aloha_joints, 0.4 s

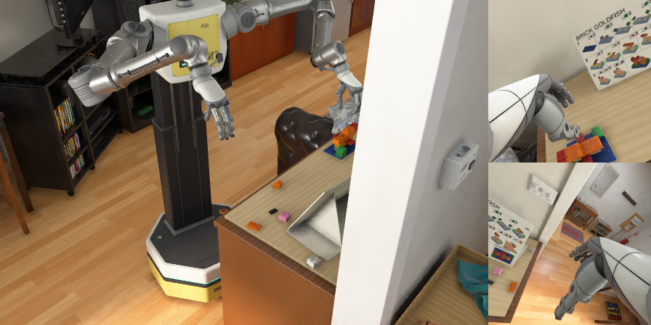R joints 71 59 -40 99 -117 90 -133, 660 -200 456, 0 0 -100, 100 0 0, 104, tips 9 -10 133, 25 112 135, 7 113 135, -11 113 131. L joints 8 97 -39 129 32 -44 87, 510 470 244, 4 -9 -100, -96 -27 -1, 48, tips 13 -19 134, 26 -82 135, 6 -82 135, -11 -43 71. Torso joints 901. Base. Camera 1774 -792 1187, -70 43 -57, 53 85 -2
[0.140, 1.701, -0.681, 2.249, 0.553, -0.764, 1.525, 0.46, 0.013, -0.019, 0.134, 0.026, -0.082, 0.135, 0.006, -0.082, 0.135, -0.011, -0.043, 0.071, 1.243, 1.024, -0.703, 1.722, -2.048, 1.579, -2.318, 1.00, 0.009, -0.010, 0.133, 0.025, 0.112, 0.135, 0.007, 0.113, 0.135, -0.011, 0.113, 0.131, 0.901, 0.000, 0.000, 0.000]

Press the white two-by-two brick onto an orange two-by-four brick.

[0.207, 1.689, -0.679, 2.259, 0.625, -0.814, 1.482, 0.46, 0.013, -0.020, 0.134, 0.026, -0.082, 0.135, 0.006, -0.083, 0.135, -0.011, -0.043, 0.071, 1.242, 1.025, -0.702, 1.723, -2.047, 1.579, -2.318, 1.00, 0.009, -0.010, 0.133, 0.025, 0.112, 0.135, 0.007, 0.113, 0.135, -0.011, 0.113, 0.131, 0.901, 0.000, 0.000, 0.000]
